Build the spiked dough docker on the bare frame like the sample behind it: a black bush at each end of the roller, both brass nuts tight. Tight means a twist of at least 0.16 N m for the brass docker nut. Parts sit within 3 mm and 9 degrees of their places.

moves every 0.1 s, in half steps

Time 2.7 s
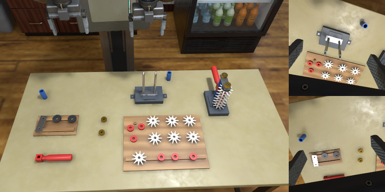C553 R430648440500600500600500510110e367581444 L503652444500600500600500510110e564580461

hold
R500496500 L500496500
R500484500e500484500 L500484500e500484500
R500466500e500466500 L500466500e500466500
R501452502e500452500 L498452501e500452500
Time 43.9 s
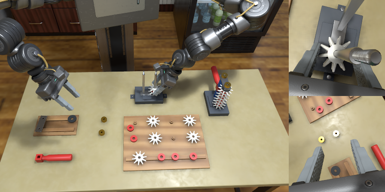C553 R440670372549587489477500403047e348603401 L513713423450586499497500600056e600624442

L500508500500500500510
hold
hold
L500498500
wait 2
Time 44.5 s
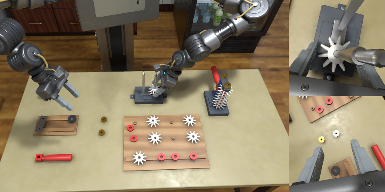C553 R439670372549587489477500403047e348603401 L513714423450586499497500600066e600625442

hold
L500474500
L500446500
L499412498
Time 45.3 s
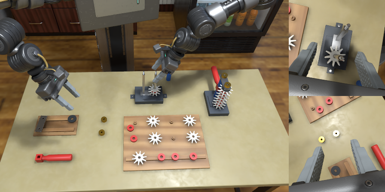C553 R439670372549587489477500403047e348603401 L511684420450586499498500600066e600604444

L468410444
L453448423500502500500
L445490409
L444532408500504500500
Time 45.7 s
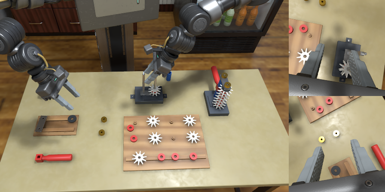C553 R439670372549587489477500403047e348603401 L501676404450587500500500600043e590596437

L446554411e424534439
L451570417500502500500
L454576422
L458586431500502500500
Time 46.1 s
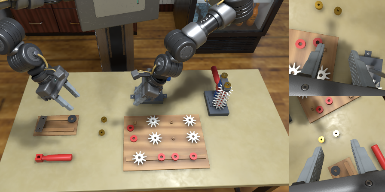C553 R439670372549587489477500403047e348603401 L491689388450586502502499600043e574605425

L463594438497502500500
L471604449497502500500
L479608461
L489596478
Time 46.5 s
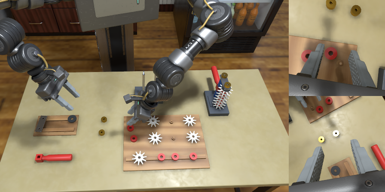C553 R439670372549587489477500403047e348603401 L485709378450586502503499600043e561619419

L496576491
L499542498
hold
L502502499
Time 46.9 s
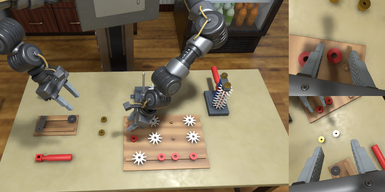C553 R440670372549587489477500403047e348603401 L485717378450587502503500600043e558626418

hold
hold
L501516502
L501530502
L501534502500502500500
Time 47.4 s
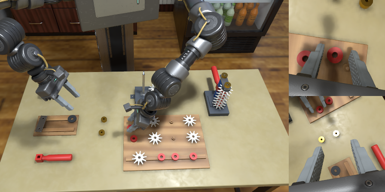C553 R439670372549587489477500403047e348603401 L485720378450587502503500600043e557628418

L498526501
L499514498
L500506500
hold
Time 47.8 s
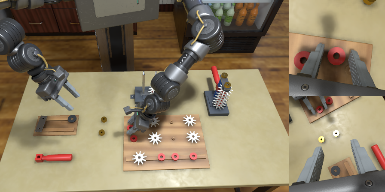C553 R439670372549587489477500403047e348603401 L485723377450587502504500600043e556631418

L501502502500500500460
L500500500500500500460
L500500500500500500462
hold
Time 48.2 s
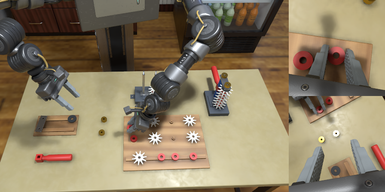C553 R439670372549587489477500403047e348603401 L485724377450587502504500600028e556631418

hold
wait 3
L500478500
L501454502
L507424510
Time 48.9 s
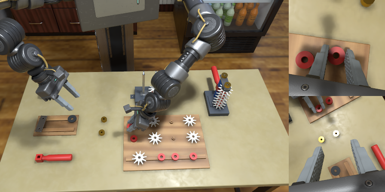C553 R439670372549587489477500403047e348603401 L485719377450587502504500600028e557628418

L512410523
L524406540500502500500
L531412554501504502500
L538422564
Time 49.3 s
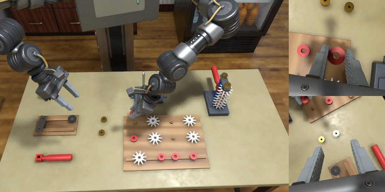C553 R439670372549587489477500403047e348603401 L489702384450587502505501600028e568615421

L541428571503504500500e564440535
L545436576502504499500
L547440579502504499500
L547444582501504502500
